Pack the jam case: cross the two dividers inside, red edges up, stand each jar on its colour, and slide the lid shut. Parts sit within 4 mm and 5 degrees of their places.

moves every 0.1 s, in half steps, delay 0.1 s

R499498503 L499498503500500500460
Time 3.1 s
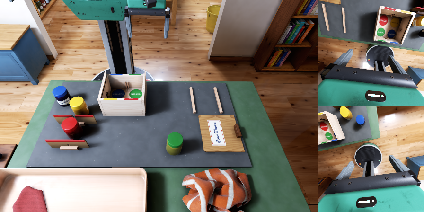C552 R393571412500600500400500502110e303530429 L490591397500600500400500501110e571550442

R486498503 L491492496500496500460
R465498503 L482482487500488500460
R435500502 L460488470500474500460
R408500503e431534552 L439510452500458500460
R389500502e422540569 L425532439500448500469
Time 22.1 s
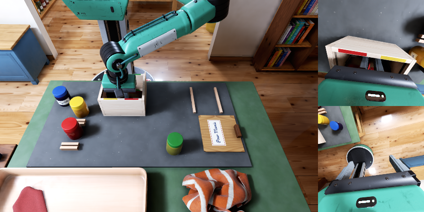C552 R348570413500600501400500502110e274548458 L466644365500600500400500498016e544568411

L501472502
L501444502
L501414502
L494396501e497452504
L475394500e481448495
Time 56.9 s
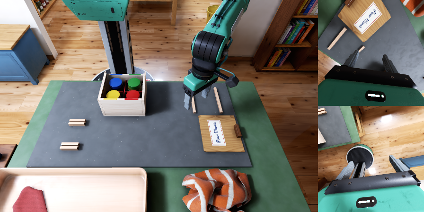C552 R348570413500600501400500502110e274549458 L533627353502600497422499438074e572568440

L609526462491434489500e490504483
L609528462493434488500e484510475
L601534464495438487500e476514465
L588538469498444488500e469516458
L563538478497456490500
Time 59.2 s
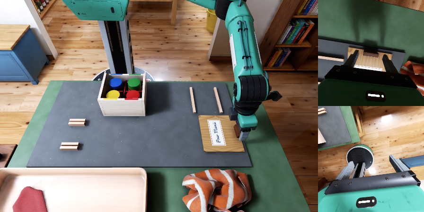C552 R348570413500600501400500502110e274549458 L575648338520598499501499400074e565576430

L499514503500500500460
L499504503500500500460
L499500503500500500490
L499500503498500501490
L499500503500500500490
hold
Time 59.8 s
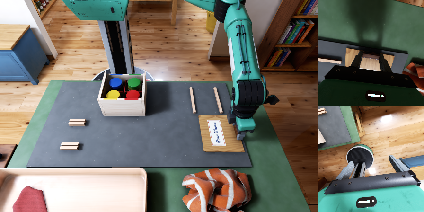C552 R348570413500600501400500502110e274549458 L575652338520598500501499400049e565578430

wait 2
L499480503500502500500
L497458504500508500500
L491432508500526500500e516470516
L480418513500550500500e523462528
L461418529500570500500e534468545
L444430543501584502500e538474556
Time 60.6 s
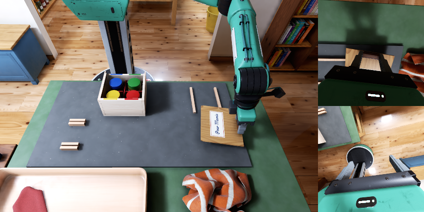C552 R348570413500600501400500502110e274549458 L573642339520598497487499401049e568572434

L434446553501590502500
L427458557501590502500
L421466560500590500500
L421472563500592500500
L419476564501592502500e518500540
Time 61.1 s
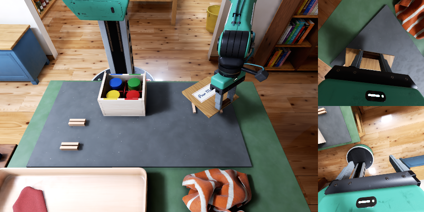C552 R348570413500600501400500502110e274549458 L555626352511598482416500446049e579568451

L417478565503590501500e514498533
L416482567503590501500e511500528
L416486567501592502500e508502523
L416488567501592502500e506498519
L417490569501592502500
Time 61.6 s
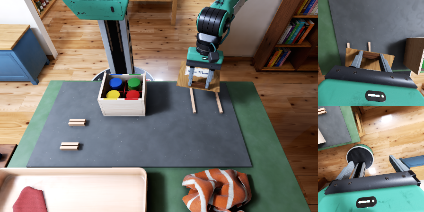C552 R348570413500600501400500502110e274548458 L534622370494598480404500528049e583569462

L418490571500590500500
L418490571502592499500
L419492573503592501500
L419492573503592501500
L419492573500592500500e488490470
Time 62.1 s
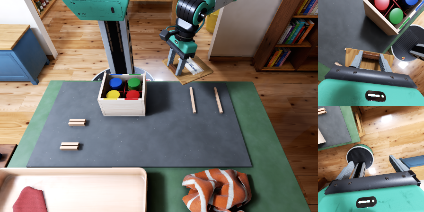C552 R348570413500600501400500502110e274549458 L512619388482598491458500591049e584569463

L421492572500590500500e487490464
L424494572501590502500e479490454
L425496571503590501500e477490446
L425494571500590500500e470486439
L425494571500592500500
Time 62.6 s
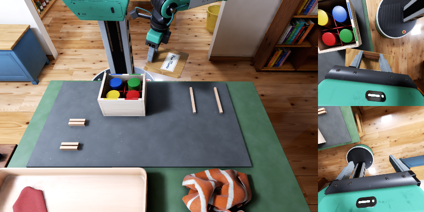C552 R348570413500600501400500502110e274549458 L493618405481598507532500595049e580566454

L427496571500590500500
L427498571500590500500
L427502571500590500500e429490407
L430510567501584502500e424492409
L455536546501558502500e444512437
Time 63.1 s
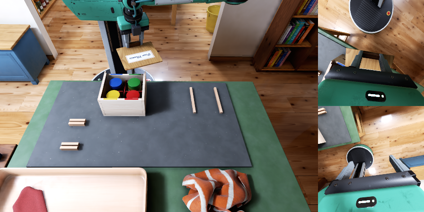C552 R348570413500600501400500502110e274549458 L472618426495598519595499530049e566563432

L482558521500530500500e470530466
L498552505500510500500e490528487
L503532501
L501512502
L501502502498500501500
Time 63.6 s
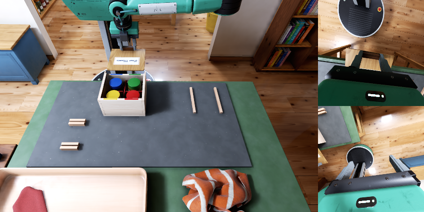C552 R348570413500600501400500502110e274549458 L465629432500598521600499502049e558568422

hold
hold
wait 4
L503500501
hold
hold
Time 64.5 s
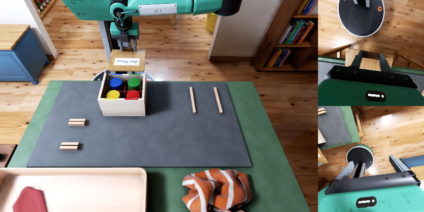C552 R348570413500600501400500502110e274549458 L465630432500598521600500502049e558569423

hold
L500498496
L500498488
L501498481
L501498474
L500500468
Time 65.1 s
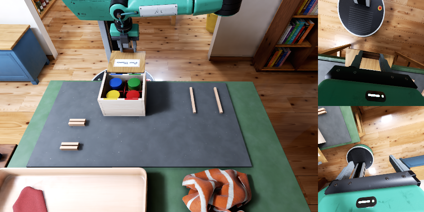C552 R348570413500600501400500502110e274549458 L466630430500598521600500502049e558569423

L500500463
L501500449497498499500
L502500437e492494493
L502500430
L501498428
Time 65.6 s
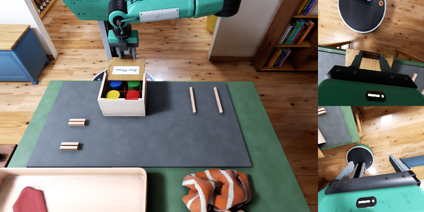C552 R348571413500600501400500502110e275549458 L466630416500598520600499503049e557569422

L500496427
L502498430
L501498440
L500498454e483496486
L501498469
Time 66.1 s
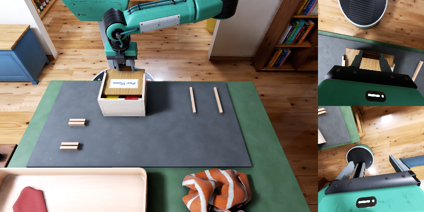C552 R348570413500600501400500502110e275549458 L466630399500598520600499503049e553569418

L502498483
L501500493
hold
hold
L503498501500500500512
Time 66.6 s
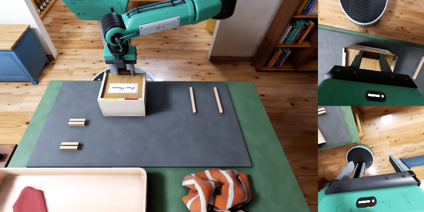C552 R348570413500600501400500502110e274549458 L466630393500598520600499502049e552569417

hold
hold
hold
L499496503
L499482503
L500462504
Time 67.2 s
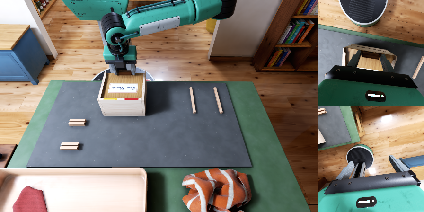C552 R348570413500600501400500502110e274549458 L466630392500598520600499502061e552569417

L500438509
L501422518500500500518e504462507
L502426536e506462510
L501440550e512472514
L500462548e508484509
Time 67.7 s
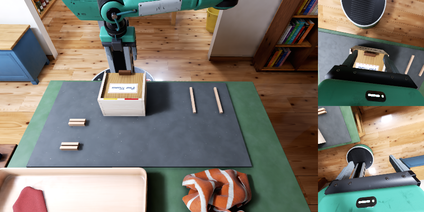C552 R348571413500600501400500502110e274549458 L466613398500598520600499502079e553561419

L501478534
L502490520
hold
hold
hold
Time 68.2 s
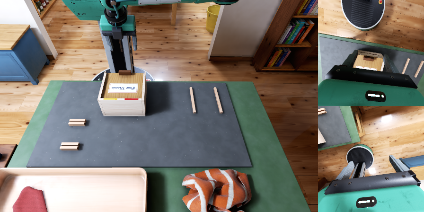C552 R348570413500600501400500502110e274549458 L466609404500598520600499502079e555559421

hold
hold
hold
hold
hold
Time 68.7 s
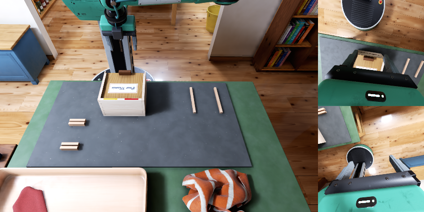C552 R348570413500600501400500502110e274549458 L466609404500598520600499502079e555559421

hold
hold
hold
hold
hold
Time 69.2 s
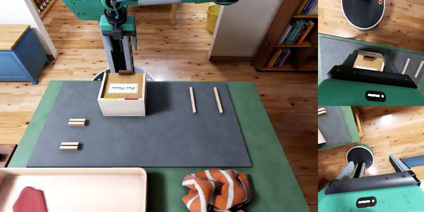C552 R348570413500600501400500502110e274549458 L466609404500598520600499502079e555559421

done
